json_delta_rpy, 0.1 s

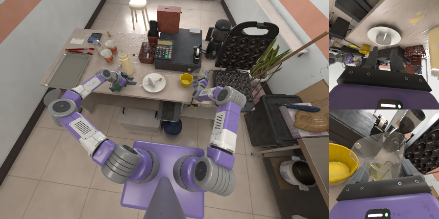R 715 -188 128, 97 -12 -22, 7 -70 71, 80. L 569 308 163, 44 -52 -73, 76 65 0, 36. Camera 30 8 928, 41 5 -91, 13 -99 0

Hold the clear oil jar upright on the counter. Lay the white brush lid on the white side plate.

{"right": {"position": {"x": 4.7, "y": 3.0, "z": 1.0}, "rotation": {"roll": -3.5, "pitch": -0.2, "yaw": -0.2}, "grip": 0.75}}
